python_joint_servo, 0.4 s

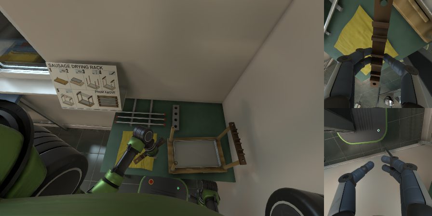R joints 0 -30 78 0 -84 0, 104 -220 750, 7 0 -100, 100 0 7, 16, tips 0 -18 145, 12 16 146, -12 16 146. L joints -18 -22 113 27 -101 70, 289 125 950, 13 13 -98, -64 -74 -19, 20, tips 0 18 144, 12 -19 146, -12 -19 146. Torso joints 836. Base. Camera 96 14 1825, 49 10 -86, 20 -98 0
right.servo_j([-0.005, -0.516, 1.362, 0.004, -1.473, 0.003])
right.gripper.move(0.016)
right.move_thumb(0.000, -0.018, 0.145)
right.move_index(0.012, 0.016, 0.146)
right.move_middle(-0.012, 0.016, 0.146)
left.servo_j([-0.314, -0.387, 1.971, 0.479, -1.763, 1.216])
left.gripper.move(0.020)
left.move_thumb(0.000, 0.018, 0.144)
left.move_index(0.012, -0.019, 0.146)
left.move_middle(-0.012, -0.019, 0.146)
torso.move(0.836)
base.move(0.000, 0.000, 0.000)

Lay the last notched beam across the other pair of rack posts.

right.move_index(0.012, 0.015, 0.146)
right.move_middle(-0.012, 0.015, 0.146)
left.servo_j([-0.378, -0.346, 2.120, 0.540, -1.727, 1.674])
left.gripper.move(0.005)
left.move_thumb(0.000, -0.006, 0.133)
left.move_index(0.012, 0.001, 0.139)
left.move_middle(-0.012, 0.002, 0.138)
